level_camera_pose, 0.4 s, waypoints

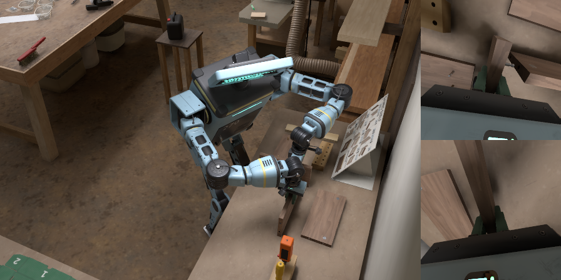R 277 1442 1154, 0 100 0, -90 0 43, 18. L 332 1442 1336, 0 100 0, -42 0 -91, 18. Base. Camera 2312, -3 68 73, 100 5 0
R569860538500600500410500543018 L583860584500600500458500409018 B500500500

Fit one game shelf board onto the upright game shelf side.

R572861541500600500409500541000 L583861584499600500458500409000
